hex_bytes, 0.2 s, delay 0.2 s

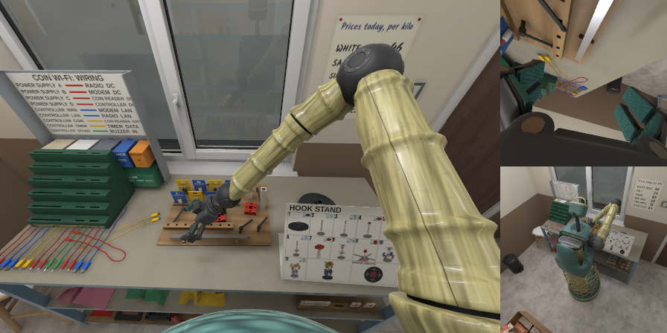R -238 624 409, -72 69 -3, 10 6 -99, 112. Base. Camera 772, 0 63 77, 100 0 0

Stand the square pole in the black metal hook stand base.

85D7E27B68217B3868002800800800
